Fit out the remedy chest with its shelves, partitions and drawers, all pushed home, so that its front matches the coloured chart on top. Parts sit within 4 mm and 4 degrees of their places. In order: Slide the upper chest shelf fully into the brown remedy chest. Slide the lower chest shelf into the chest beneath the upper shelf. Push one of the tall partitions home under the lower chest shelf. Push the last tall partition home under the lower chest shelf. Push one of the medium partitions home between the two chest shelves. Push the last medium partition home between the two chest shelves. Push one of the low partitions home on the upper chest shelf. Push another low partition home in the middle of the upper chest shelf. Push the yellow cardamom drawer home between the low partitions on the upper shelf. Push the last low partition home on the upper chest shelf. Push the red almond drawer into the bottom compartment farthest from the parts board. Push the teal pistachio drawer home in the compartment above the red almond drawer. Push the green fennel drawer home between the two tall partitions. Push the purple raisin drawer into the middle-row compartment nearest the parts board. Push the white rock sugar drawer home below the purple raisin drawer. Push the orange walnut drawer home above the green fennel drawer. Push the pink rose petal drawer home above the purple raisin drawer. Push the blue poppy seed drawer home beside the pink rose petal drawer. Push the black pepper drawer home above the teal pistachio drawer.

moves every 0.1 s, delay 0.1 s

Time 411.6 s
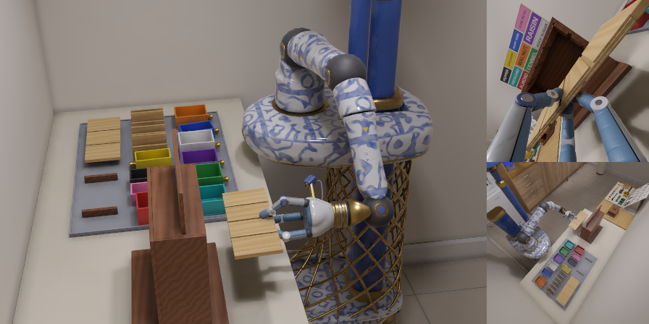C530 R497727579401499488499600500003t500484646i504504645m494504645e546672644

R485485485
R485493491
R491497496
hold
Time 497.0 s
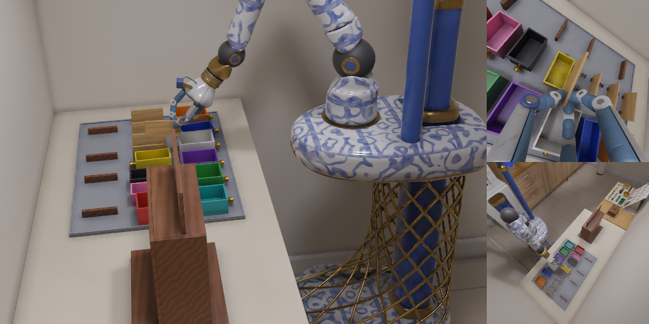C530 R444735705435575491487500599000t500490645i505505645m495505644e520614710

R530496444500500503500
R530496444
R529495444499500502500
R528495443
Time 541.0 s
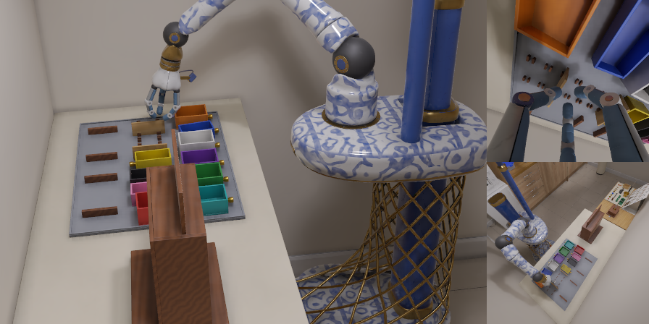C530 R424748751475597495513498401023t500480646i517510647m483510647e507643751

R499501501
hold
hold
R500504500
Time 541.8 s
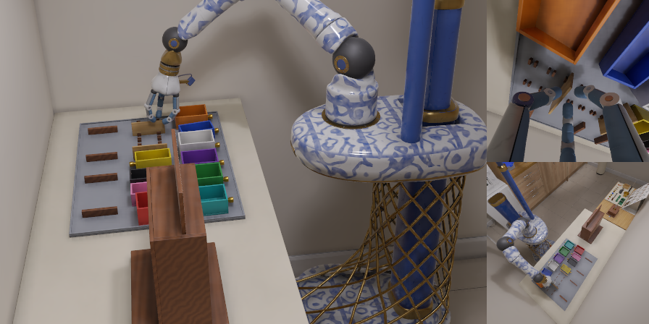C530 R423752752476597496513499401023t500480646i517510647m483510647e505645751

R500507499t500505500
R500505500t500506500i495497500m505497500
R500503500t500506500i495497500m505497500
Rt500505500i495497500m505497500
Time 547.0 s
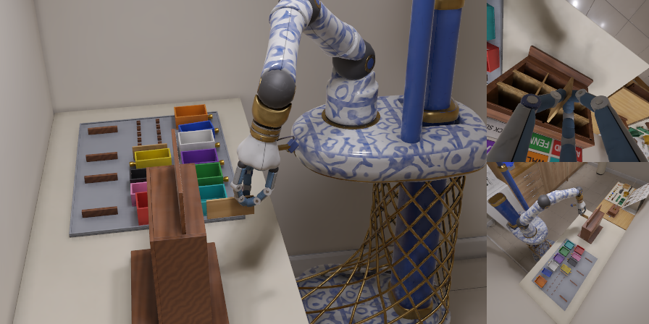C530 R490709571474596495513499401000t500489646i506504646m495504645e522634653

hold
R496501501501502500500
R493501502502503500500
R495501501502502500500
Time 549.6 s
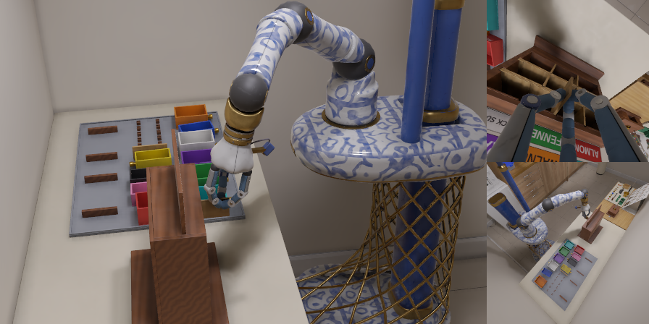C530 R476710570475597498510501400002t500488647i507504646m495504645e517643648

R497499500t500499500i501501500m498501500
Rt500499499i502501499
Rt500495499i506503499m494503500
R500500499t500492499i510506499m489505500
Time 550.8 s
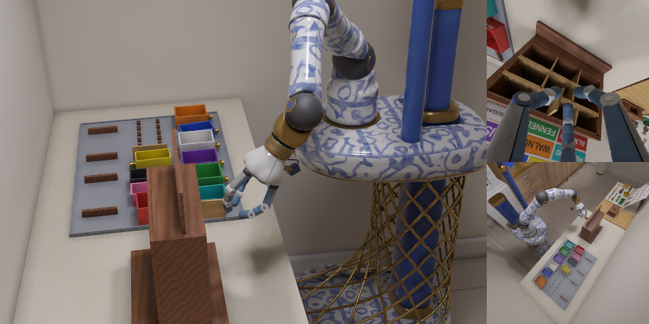C530 R486714571437577492512500401024t500480646i517510646m483510647e535630649

R501502511499500506500
R490501508
R482500501
R477500497
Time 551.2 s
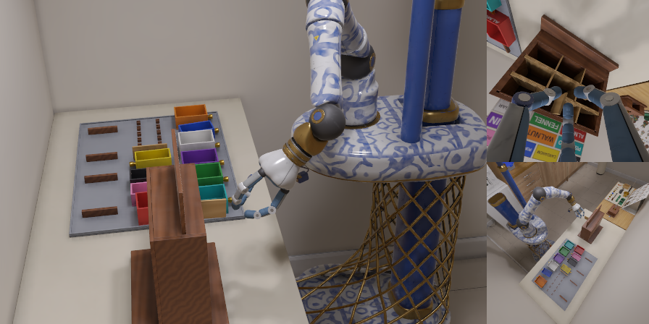C530 R485715575430571491513500401024t500480646i517510646m483510647e535629649

R475500497
R476500497m499499500
R479500496
R484500498
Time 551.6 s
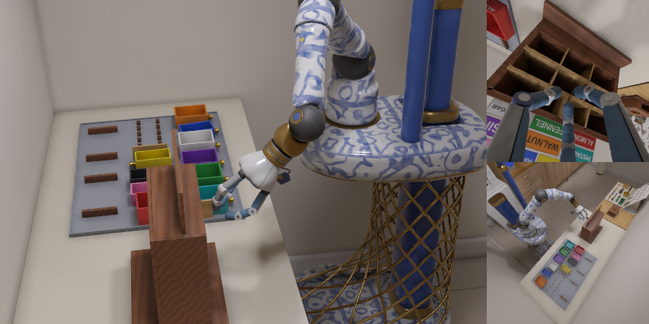C530 R475715573430571492512500401023t500480646i517510646m483510646e531632649

R490500499
R496499499
hold
hold
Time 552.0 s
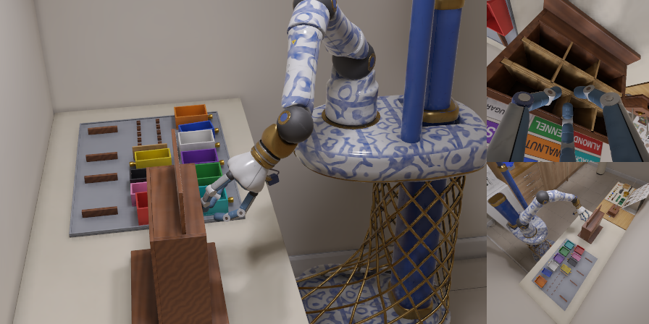C530 R471715573430571491513500401023t500480646i517510646m483509646e530632649

Rm500501500
R501500501
R511500503
R522500506
R531502517501500498500
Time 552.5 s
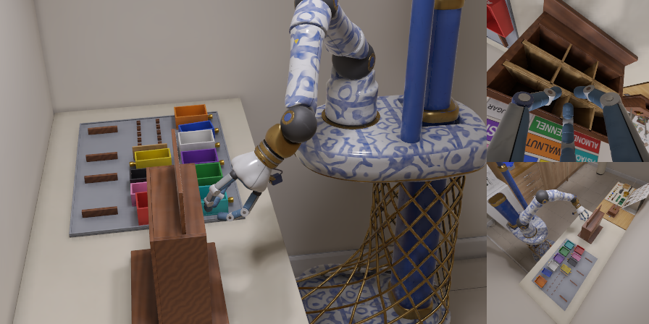C530 R476715574430571491513500401024t500480646i517510646m483510646e532630649

R532505528501500495500
R518507539501500492500
R499510547502500490500
R483513552503500489500
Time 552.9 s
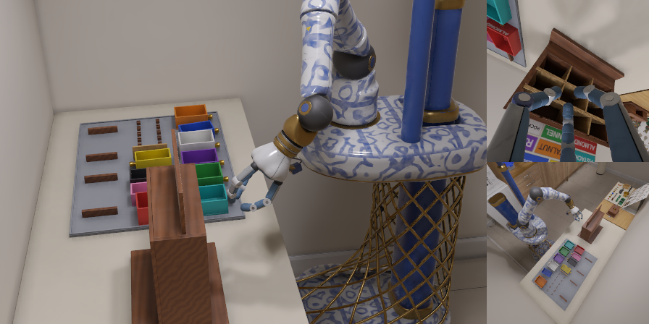C530 R484719590438578491513500401024t500480646i517510646m483510646e535621659

R474513554503500488500
R470513556502500487500
R468514556502500487500
R467514555503500487500
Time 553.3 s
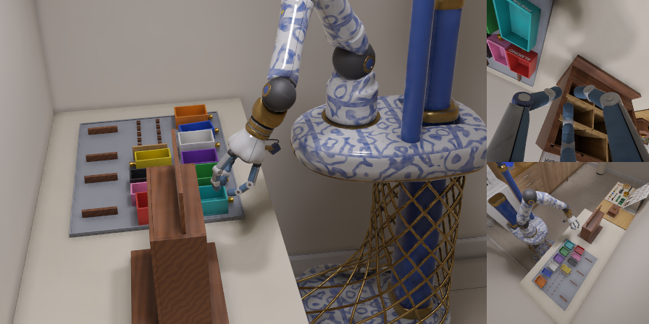C530 R473725615453588493514500401024t500480646i517510646m483510646e528616674

R466514554503500487500
R465514553502500488500
R464515553502499488500e466510535
R462514552502499488500e463515537
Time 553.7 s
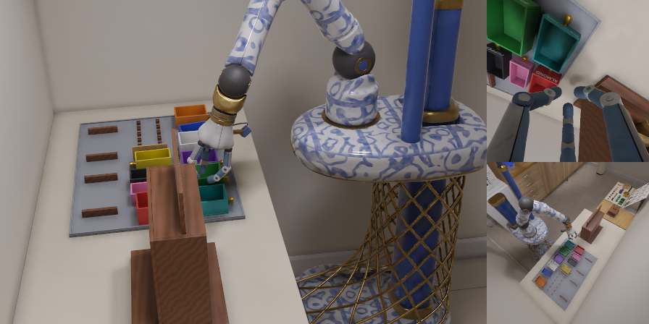C530 R460732639471596496515500401024t500480646i517510646m483510646e516618688

R460515552503499488500
R460515551503499488500
R459515551502500488500
R458515549502500488500
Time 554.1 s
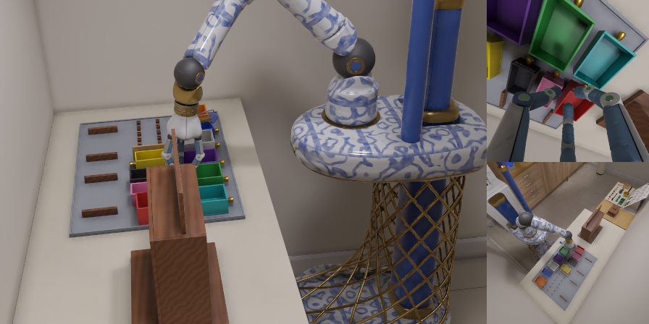C530 R443739662490600498515500401024t500480646i517510646m483510646e501629704

R457515548503499488500
R456515547503499489500
R457515546502500489500
R462514540502500491500
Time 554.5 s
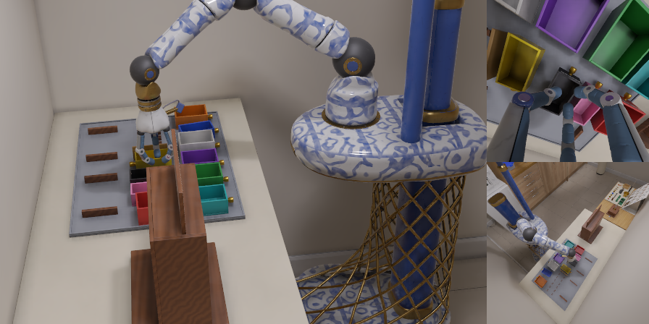C530 R426745683510600500516499401024t500480646i517510646m483510646e487648713

R469512532502499493500
R480511521502499496500
R489510511502500498500
R495505504
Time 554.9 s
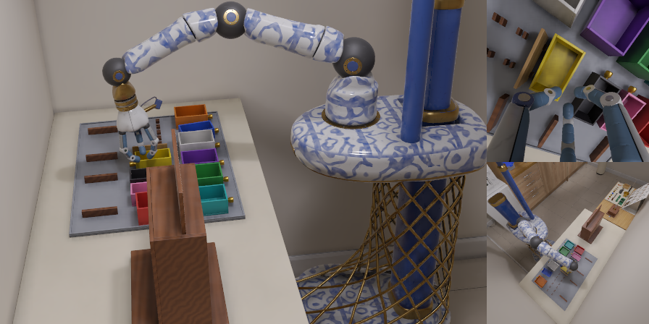C530 R417751694519598502516499401024t500480646i517510646m483510646e480664712

hold
hold
hold
hold
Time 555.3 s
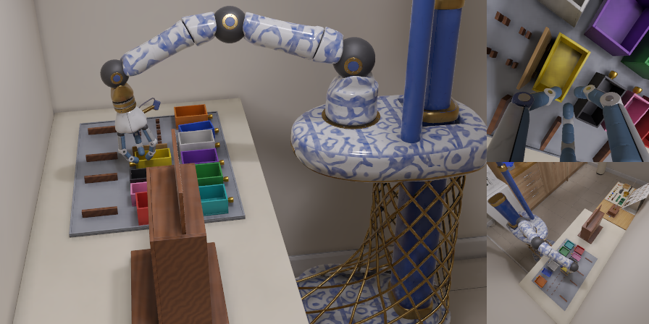C530 R416751694518598502516499401024t500480646i517510646m483510646e480665712

hold
R499500499
hold
hold
R501499500
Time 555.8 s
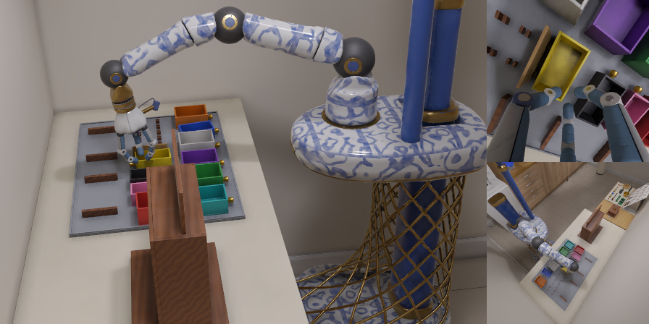C530 R416751694518598503516500401024t500480646i517510646m483510646e480665711

hold
R500503500
R500509500501500500500
R500511499t500505500i496498500m504497500
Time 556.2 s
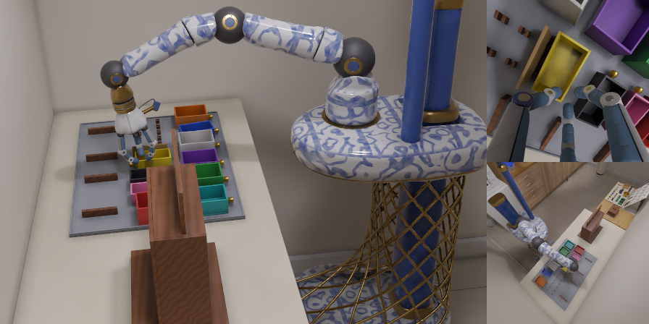C530 R416753694518598503516500401024t500480646i517510646m483510646e480666711

R500510499
R500507500i496498500
R500504500t500505500i496497500m504497500
Rt500505500i496497500m504498500
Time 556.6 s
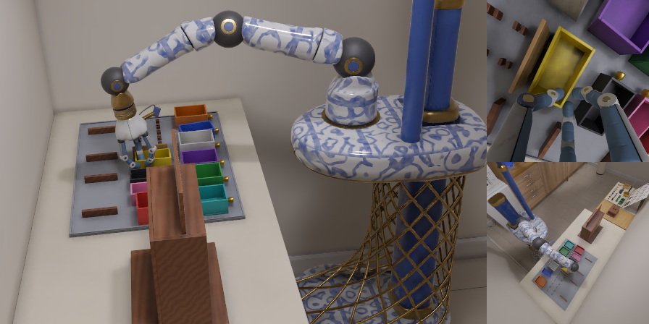C530 R416756694518598503516500401014t500486646i513508647m487507646e479668711

Ri496497500m504498500
Rt500505500i496498500m504498500
R500500500t500499500i499500500m505497500
hold
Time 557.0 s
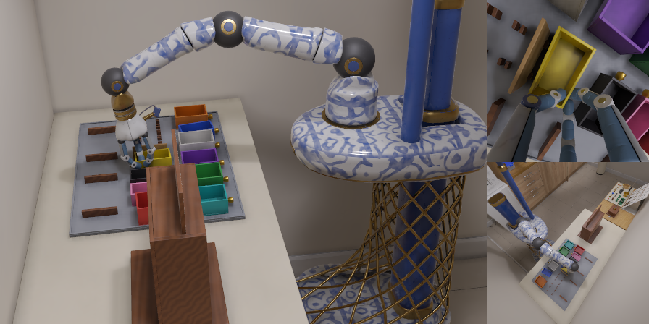C530 R416756694518598503516500401007t500489647i510506647m490506647e479668711

Rt500499499m505496499
Rt500506497i494496497m506496496
Rt500515493i484490490m515490489
Rt500522487i475485481m523486480
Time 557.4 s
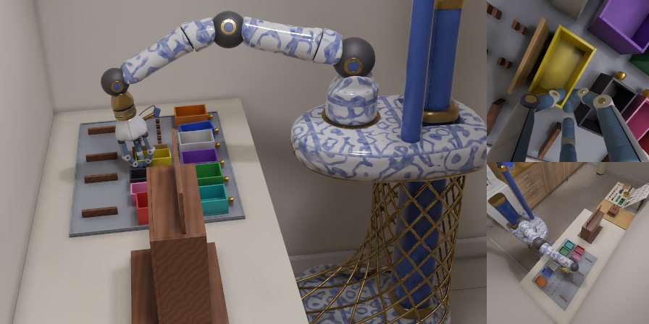C530 R416756694518598503516500401002t500489646i507505646m495504646e479668711

R501495500t500523486i475485479m524485478
R501487499t500522487m524485479
R503478494i476486481
R506472487
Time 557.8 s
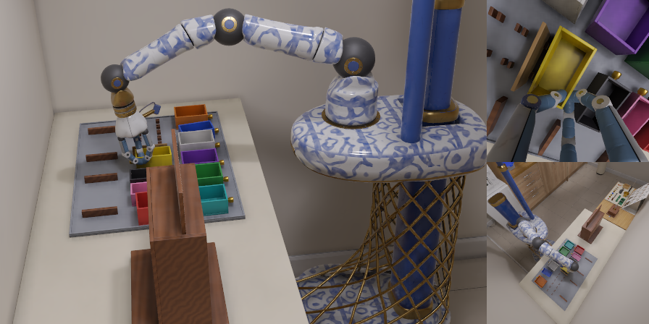C530 R417751693518598503516500401000t500490646i506504645m496504645e480664710

R511470479
R516471471
R518471467
R518471465
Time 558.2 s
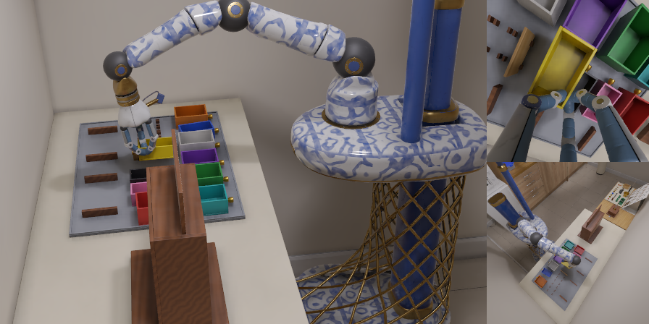C530 R423738681518598504517501401000t500490646i506504645m496504645e484653706

R516475470
R512481478e505490494
R507489487
hold
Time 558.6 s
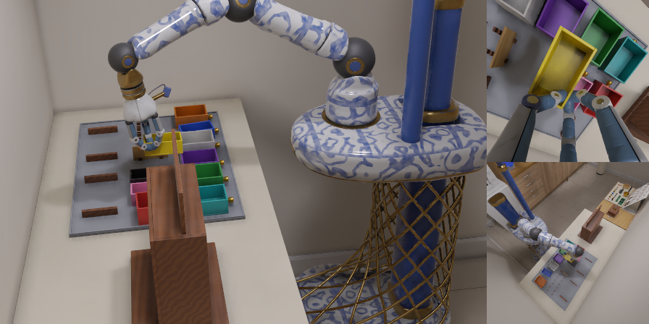C530 R427730671518598504516501401000t500490646i506504645m496504645e487648703

R500499499
hold
hold
B499502500
B495507500
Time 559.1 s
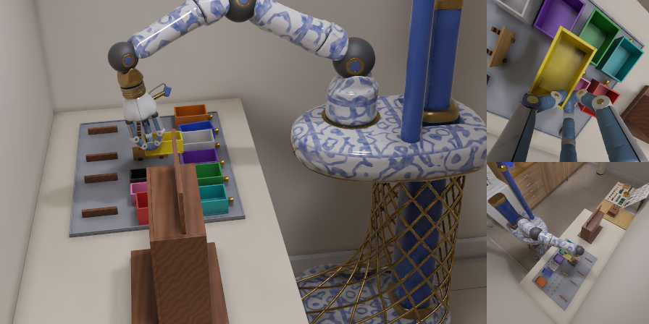C530 R428730670518598503516500401000t500490646i506504645m496504645e487648703

B489515500
B483522500
B479527500
B476531500
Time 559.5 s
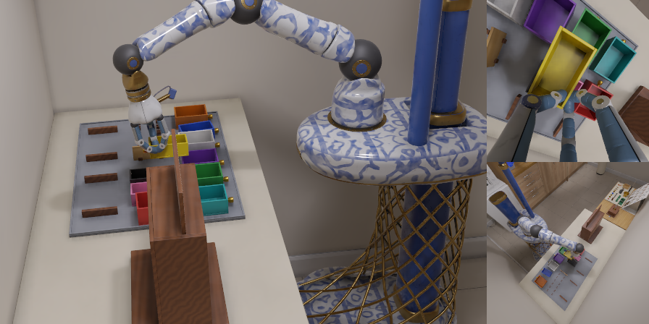C530 R434730663518598503516500401000t500490646i506504645m496504645e495648695

B475533500
B476533500
B477531500
B479527500
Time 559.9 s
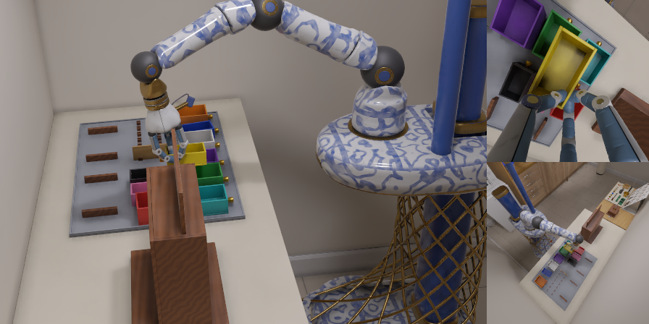C530 R447730650518598503516500401000t500490646i506504645m496504645e507648682

B484521500
B489514500
B495507500
hold
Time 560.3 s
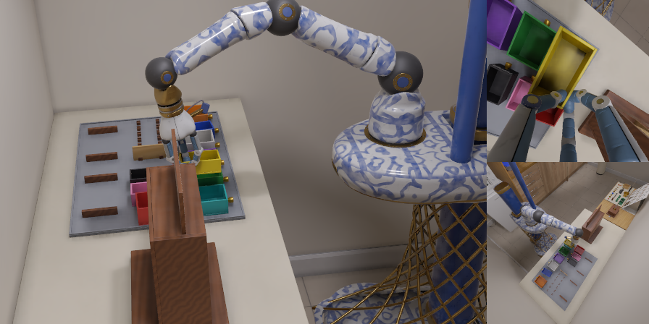C530 R454730643518598504516501401000t500490646i506504645m496504645e513648676

hold
hold
hold
hold
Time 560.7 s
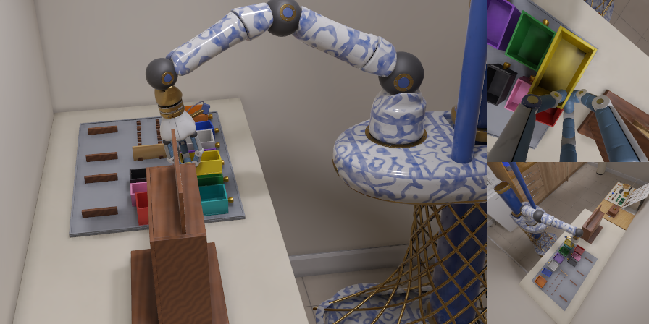C530 R454730643518598503516500401000t500490646i506504645m496504645e513648676

hold
R504499494499507502500
R509499488498515505500
R512499484497521508500
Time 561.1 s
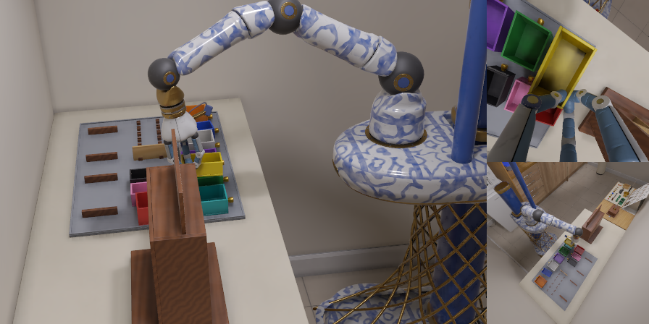C530 R455730640515599500505500400000t500490646i506504645m496504645e515644676

R514499482495525509500
R514498481495527509500
R515498481494527508500
R515498480493527507500
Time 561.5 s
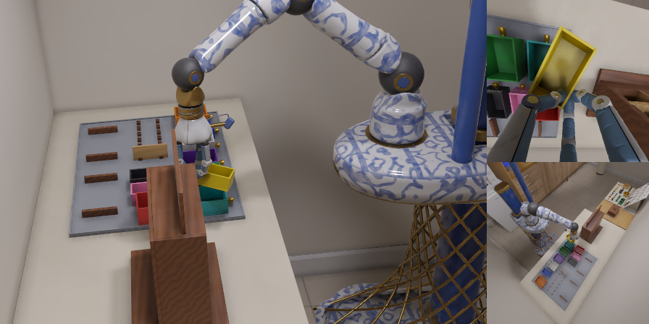C530 R460730632501600492471493404000t500490646i506504645m496504645e521635676

R514498481493527507500
R514497480492527506500
R515497480492527504500
R515497480491527503500
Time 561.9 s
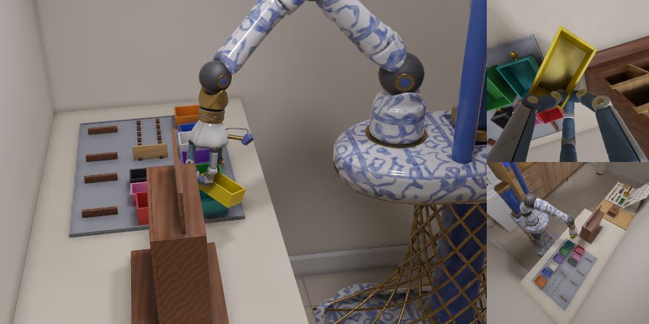C530 R466729622483597484433477429000t500490646i506504645m496504645e533623671

R515496479490527503500
R515495479490527502500
R515495479490527500500
R514494479490527499500
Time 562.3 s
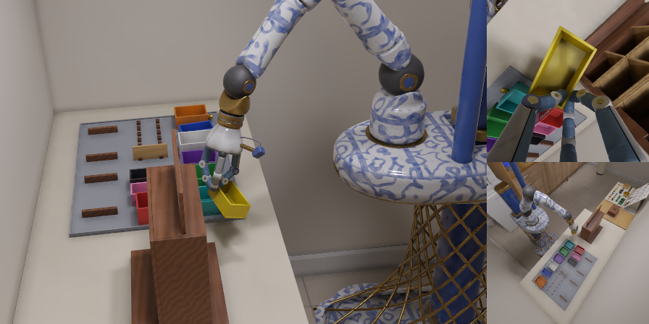C530 R472727612472594479412466467000t500490646i506504645m496504645e542618663

R514494479490527499500
R515494479491527498500
R515493479491527497500
R514492479491527496500
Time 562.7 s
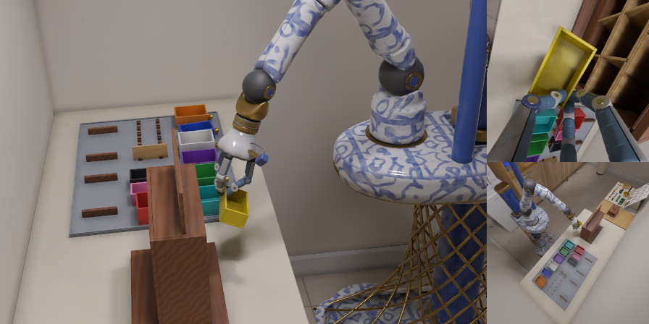C530 R478724603465591479406466510000t500490646i506504645m496504645e550615654

R514491479491527496500
R514491478492527495500
R514491478493527494500
R514491479493527493500
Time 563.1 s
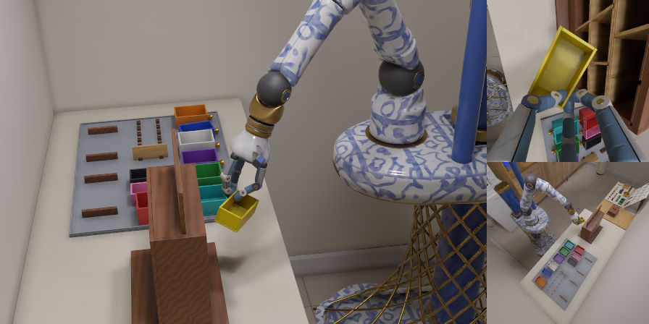C530 R484720593463591482417477551000t500490646i506504645m496504645e558615645

R513490479494527492500
R513489479495527492500e506505486
R513489479496527491500
R512489480497527491500
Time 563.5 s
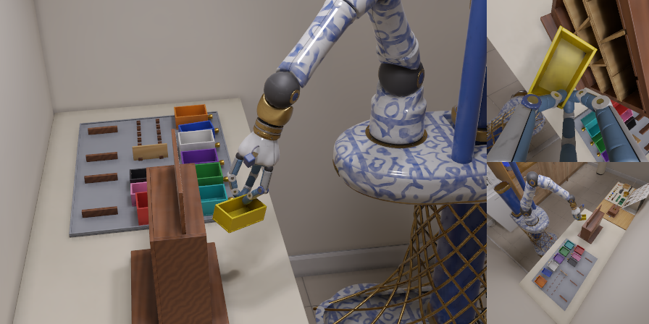C530 R490716584469594489444491582000t500490646i506504645m496504645e562617639

R511488479498527490500
R508489479498527489500
R503489480499525490500
R492492485499517493500
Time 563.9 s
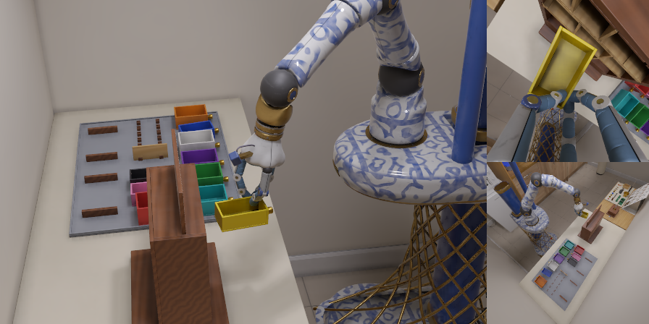C530 R493710575480598497480499598000t500490646i506504645m496504645e560623630

R484497490499509497500
R487499496
hold
R500499500500500500500
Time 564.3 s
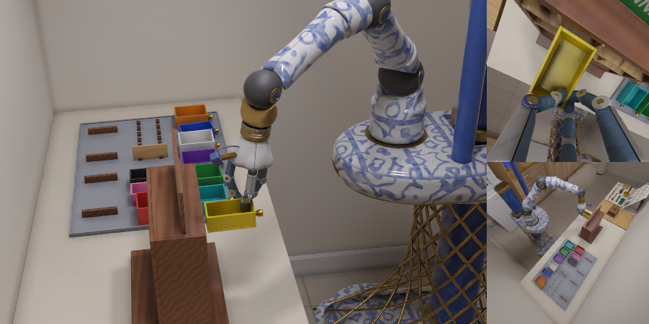C530 R488710572483599498488500599000t500490646i506504645m496504645e556627627

hold
hold
R502501502497499500500
R504502503494499501500
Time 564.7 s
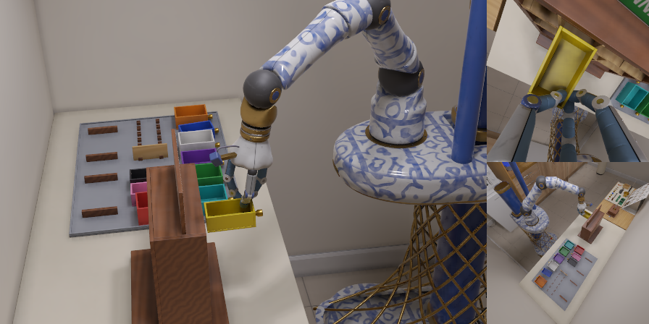C530 R489710572483598496488502599000t500490646i506504645m496504645e556626628

R501502504493500501500
R497501503493500501500
hold
hold
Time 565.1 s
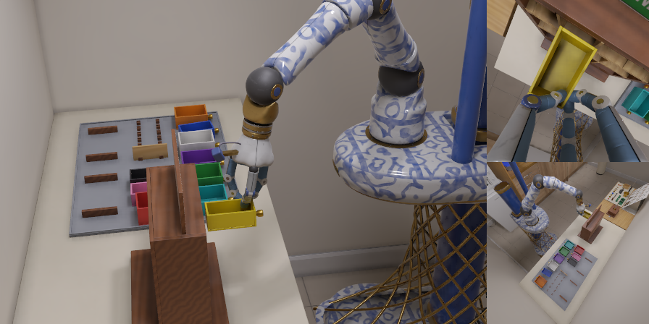C530 R488711573482597487488510599000t500490646i506504645m496504645e557623632

hold
R500500500
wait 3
R500500501
hold
hold
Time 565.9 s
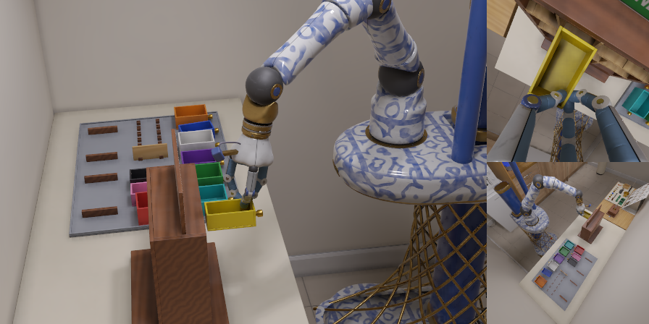C530 R488711573482598488488510599000t500490646i506504645m496504645e557623632

hold
R499499499
R498499498
R496500497
R495500498
R495500499
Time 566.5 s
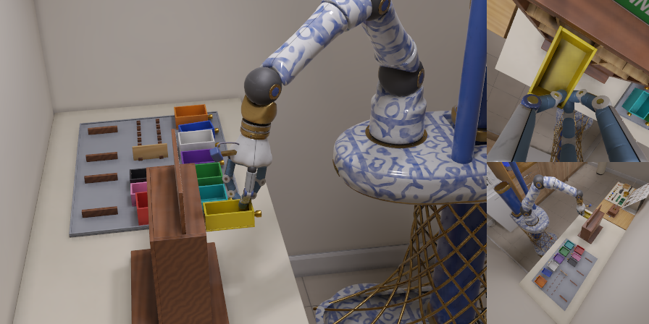C530 R487711572482597488488510599000t500490646i506504645m496504645e556624631

R495500500
R494499499
R493499498499500500500
R501500500500500500500
